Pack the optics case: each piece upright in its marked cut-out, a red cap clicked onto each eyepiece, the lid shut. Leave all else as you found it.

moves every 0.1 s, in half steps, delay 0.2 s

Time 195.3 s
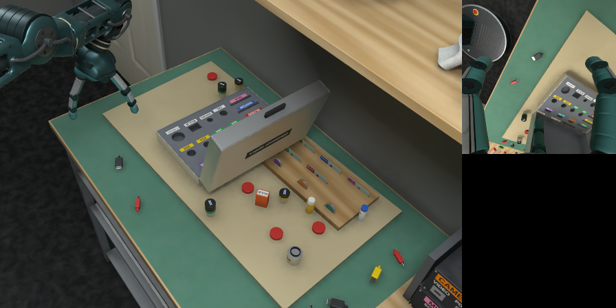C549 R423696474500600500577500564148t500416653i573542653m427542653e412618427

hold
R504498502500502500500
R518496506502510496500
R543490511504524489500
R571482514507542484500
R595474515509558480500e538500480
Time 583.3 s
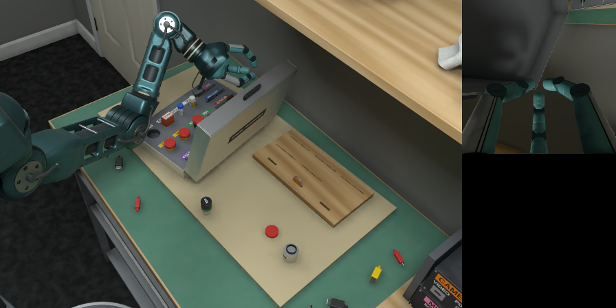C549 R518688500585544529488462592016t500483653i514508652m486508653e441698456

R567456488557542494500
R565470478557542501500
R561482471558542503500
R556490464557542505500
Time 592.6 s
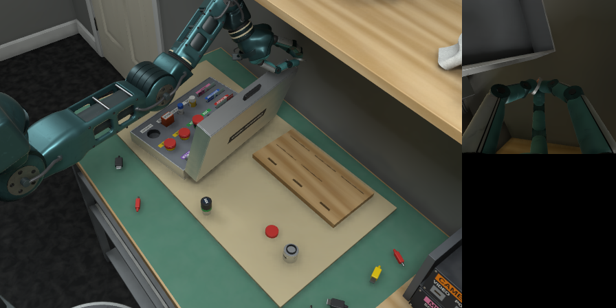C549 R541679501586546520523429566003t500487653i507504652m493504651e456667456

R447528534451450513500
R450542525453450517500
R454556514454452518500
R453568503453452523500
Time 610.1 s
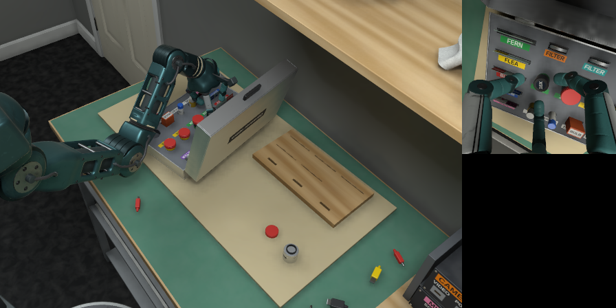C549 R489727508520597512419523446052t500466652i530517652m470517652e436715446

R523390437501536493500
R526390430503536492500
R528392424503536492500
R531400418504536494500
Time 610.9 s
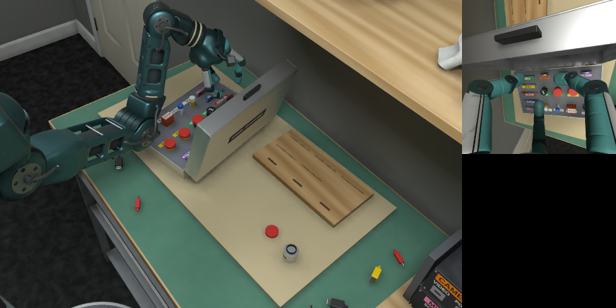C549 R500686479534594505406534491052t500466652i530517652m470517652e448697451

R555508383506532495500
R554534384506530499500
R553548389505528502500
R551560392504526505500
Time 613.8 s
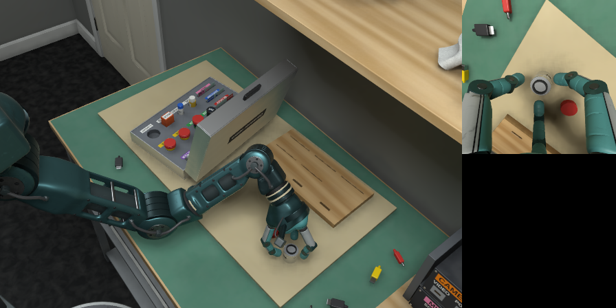C549 R539743397518597483430524567052t500466652i530517652m470517652e460722404

R500510500
hold
hold
hold
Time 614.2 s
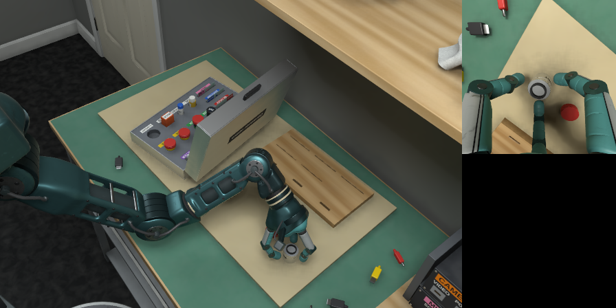C549 R539745397518597483430524567052t500466652i530517652m470517652e459723404

Rt500505500i497498500m504498500
hold
Rt500505500i497498500m504498500
Rt500505500i497498500m504498500
Rt500505500i497498500m504498500
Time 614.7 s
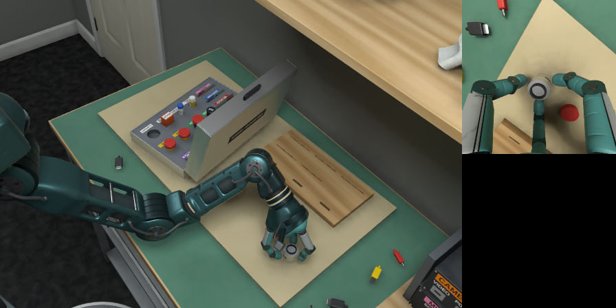C549 R539745397518597483430524567044t500471652i527516652m474515652e459723404

Rt500505500i497498500m504498500
Rt500505500i497498500m504498500
Rt500505500i497498500m504498500
Rt500499500i497498500m499500500
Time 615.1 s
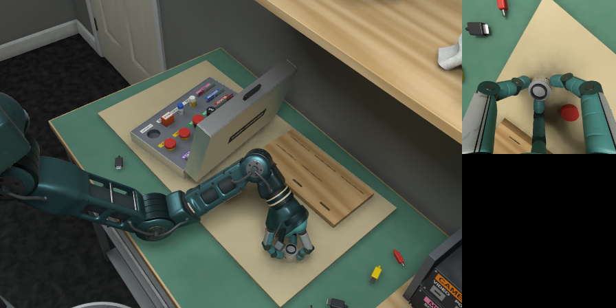C549 R539745397518597483430524567034t500477653i524514652m478513652e459723404

Rt500504498i495497498m505497498
Rt500509496i490494496m511494495
hold
R498490501500498500500
R495470504
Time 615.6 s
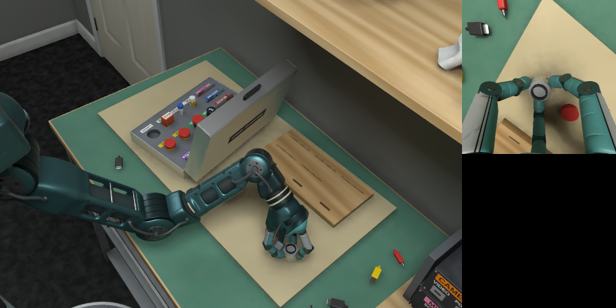C549 R539745397518597483430524567031t500478652i522513652m479512652e459723404

R489444514502496495500
R478426529502490490500
R466414546503486488500t500509496i489494495m512493495
R456402559504484485500t500510496i487493494m513492494
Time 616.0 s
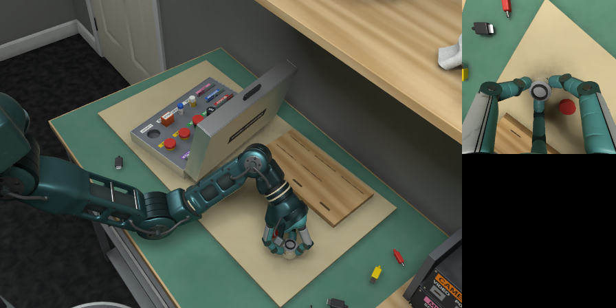C549 R538738399520597485429525566031t500478652i522513652m479512652e459722406

R449396567504484485500t500511495i486492493m514492493
R447398572502484486500
R445400577501484487500i487492494
R444402580501486487500
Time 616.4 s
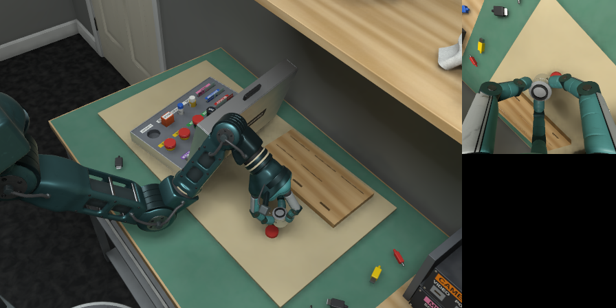C549 R529718411532594490425531558030t500479652i522513652m479512652e459720413

R443406582499486487500
R439408584499486487500
R438412587499484487500
R434418588497484488500
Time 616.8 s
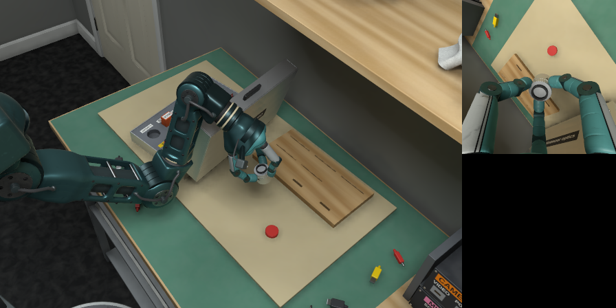C549 R518698428542591494423539550030t500479652i522513652m479512652e458713428

R429428591498482490500
R421440592497482493500
R414462593496480495500
R410490593496478500500
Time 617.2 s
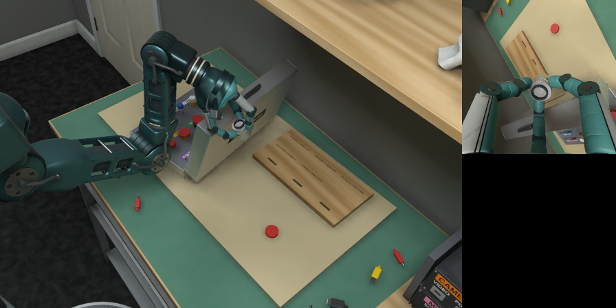C549 R504682446550587498421546540030t500479652i522513652m479512652e450704446

R408524589495474502500
R411552581492472506500
R415574570491472509500
R418584563490474511500
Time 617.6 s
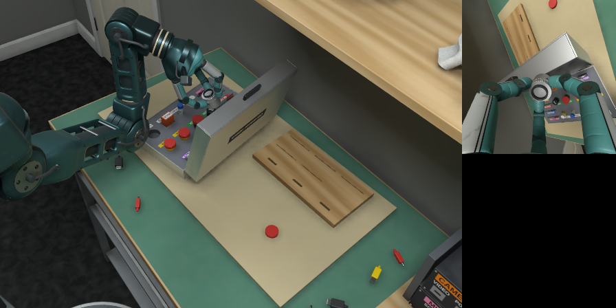C549 R485682465550586503416548524030t500479652i522513652m479512652e433706455

R420592557490472511500
R421598555490472513500
R426600550491472515500
R427602548490472517500
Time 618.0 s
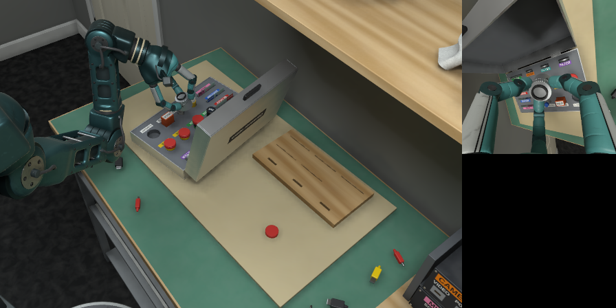C549 R468700478543590505410543503030t500479652i522513652m479512652e419718451

R432600543491472519500
R439596536493472518500
R453584527494478516500
R469568518497484512500
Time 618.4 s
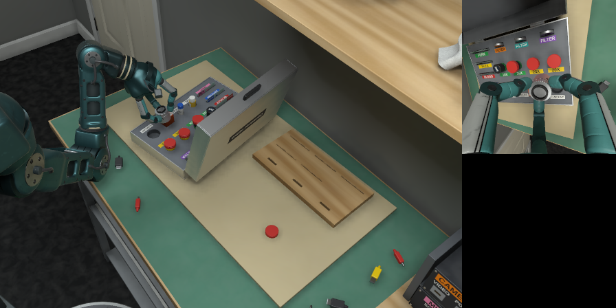C549 R453721488531595506407532483030t500479652i522513652m479512652e411727443

R484544509499490507500
R495520502
hold
hold
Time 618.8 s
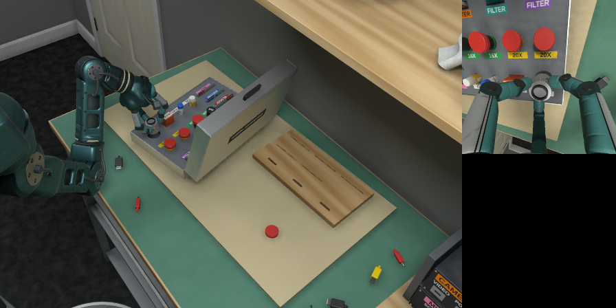C549 R447734491524597506407524472030t500479652i522513652m479512652e410731438

hold
hold
R503504501500500504500
R505510502497500508500
R505512502t500510496i486493493
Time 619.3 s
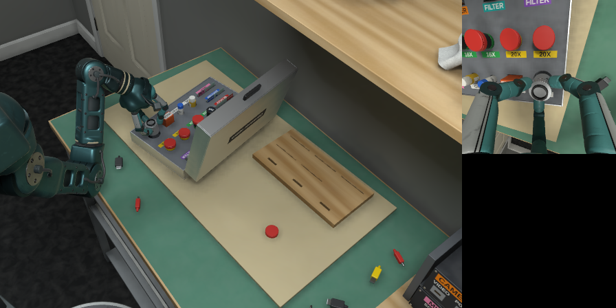C549 R447734491523597507407524472030t500479652i522513652m479512652e410731438

R503512501
R499514498
R497514499
R498512501
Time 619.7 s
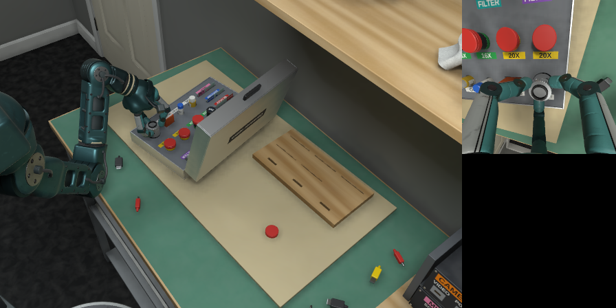C549 R448737491520598505406521472030t500479652i522513651m479512652e411731438

R500512500i486493494
hold
hold
R500500500
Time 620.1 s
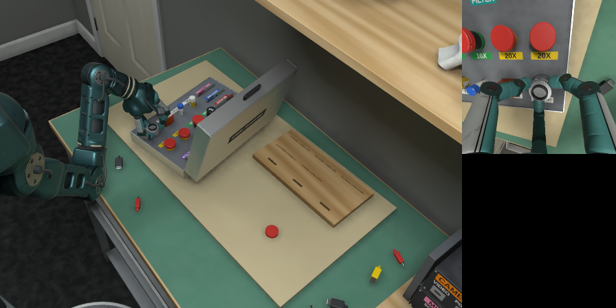C549 R448739491520598505406521472030t500479652i522513651m479512652e410732436

hold
Rt500507497i489495495m511494495
Rt500503499i496498499m504498499
R500498500t500499500i501500500m499500500
Rt500499500m499501500
Rt500498500i501501500m499501500
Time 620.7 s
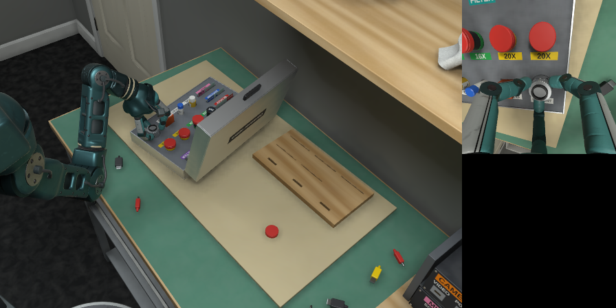C549 R448739491520598505406521472033t500478652i523513652m478513652e411732436

Rt500498500i502501500m498501500
Rt500494500i504503500m496502500
Rt500494500
Rt500495500
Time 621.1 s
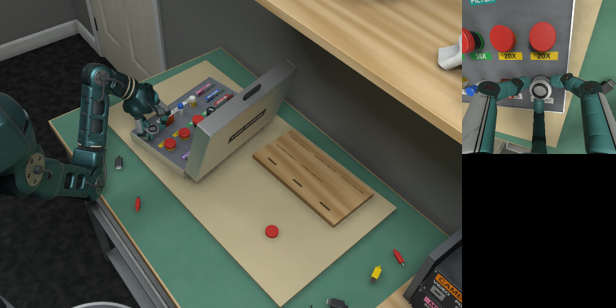C549 R448739491520598505406521472039t500474652i525515652m476514652e411732436

Ri500500501
hold
Rt500499500
R500496500
R500480500
R502460499
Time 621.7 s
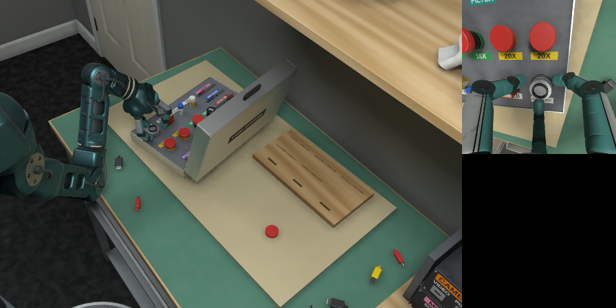C549 R448739491520598505406521472045t500469652i527516653m473515652e411732436

R511448495500506496500
R524442489500510491500
R539432480501516487500
R556420473503520483500
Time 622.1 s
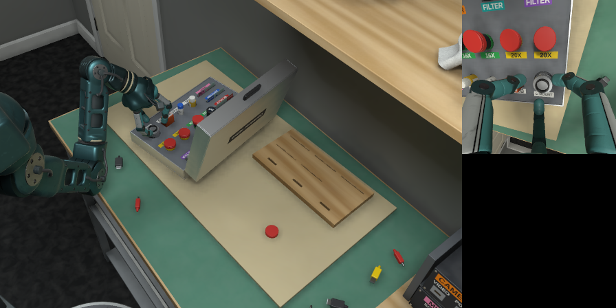C549 R449731491522597505406523474045t500469652i527516653m473515652e412728442

R570410465503524483500
R576406460503526483500
R579404456503526483500
R578406454504526485500
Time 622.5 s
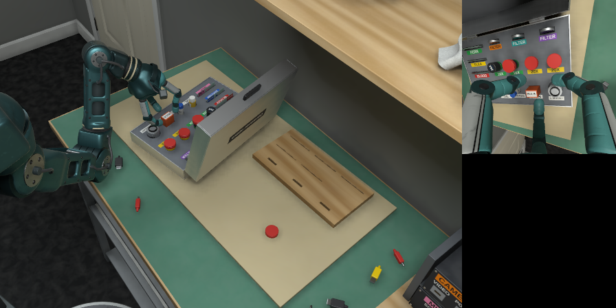C549 R461714485533594503406533489045t500469652i527516653m473515652e418721448

R581410451506526489500
R581414446507526490500
R585422440508524492500
R589432434508524492500
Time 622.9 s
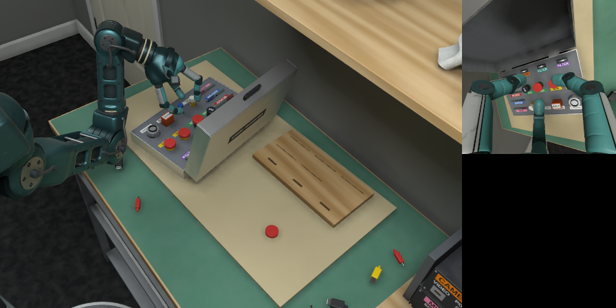C549 R478695475542591500409542507045t500469652i527516653m473515652e430710454

R593452424508522494500
R594476417509520496500
R590508412512518501500
R583536411512516503500
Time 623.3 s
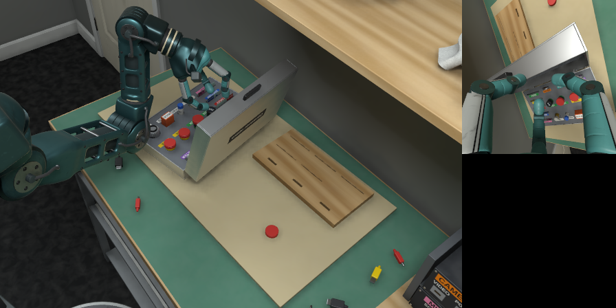C549 R496683460545589498414545524045t500469652i527516653m473515652e447702449

R573562413512514508500
R564578417512514512500
R555588421512516517500
R547596424513516520500
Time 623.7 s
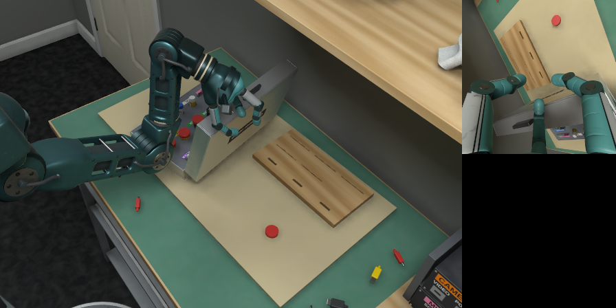C549 R513691442541591500416538537045t500469652i527516653m473515652e458709433

R542602427512516523500
R537606431510518526500
R533608437506518528500
R529610443504520529500
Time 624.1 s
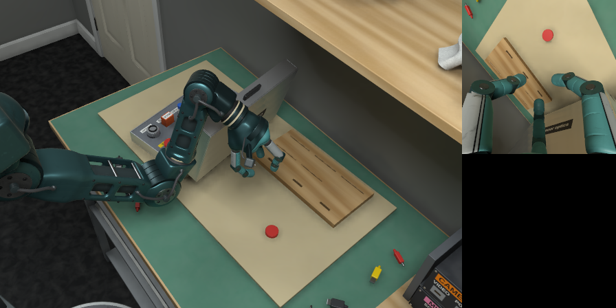C549 R522711427527596505416521550045t500469652i527516653m473515652e461717416

R525608454499520527500
R519600465494520525500
R513582479493516518500
R506560489496510511500
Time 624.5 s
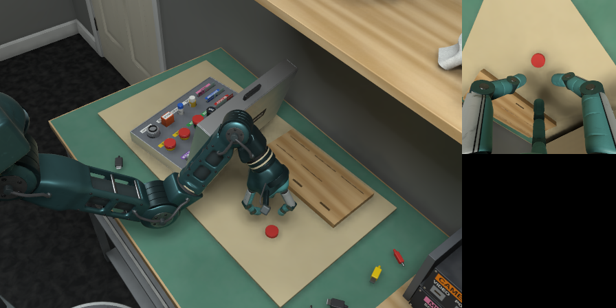C549 R527734416507600503421504561045t500469652i527516653m473515652e461719409

R503532497498504505500
hold
R500498500
hold
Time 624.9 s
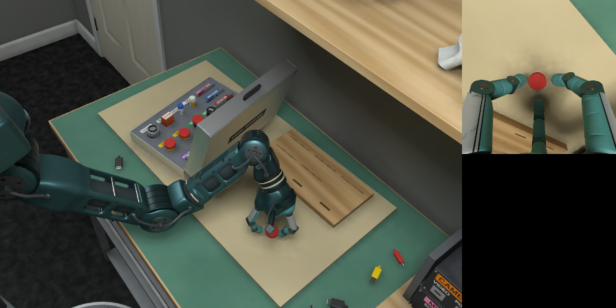C549 R529745414499600500425499566045t500469652i527516653m473515652e461720408

R500500500
R503504503499500498500
R504510505
R503518503
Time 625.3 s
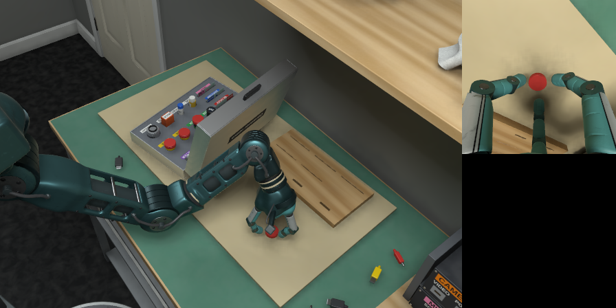C549 R529745414500600500425500566045t500469652i527516653m473515652e461720408

R503524501
R500522500
R500514500
R500506500
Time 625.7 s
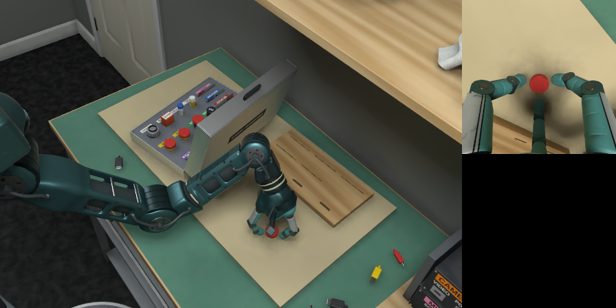C549 R529749414500600500425500566045t500469652i527516653m473515652e460721408

hold
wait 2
R500500500t500502500i497498500m502499500
R500498500t500504500i495497500m504498500
Rt500504500
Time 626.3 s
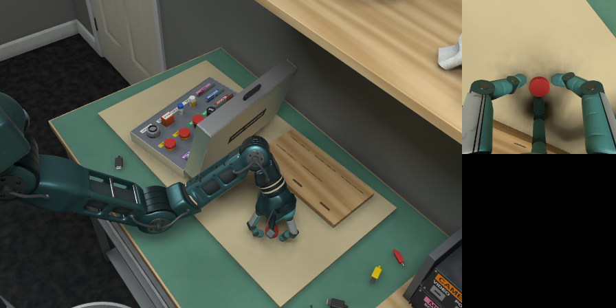C549 R529750414500600500425500566045t500469652i526515653m474515652e460721408

R500498500t500504500i495497500m504498500
Rt500504500i495497500m504498500
R500496500t500504500i495497500m504498500
R498480501501498497500t500504500i495497499m504498500
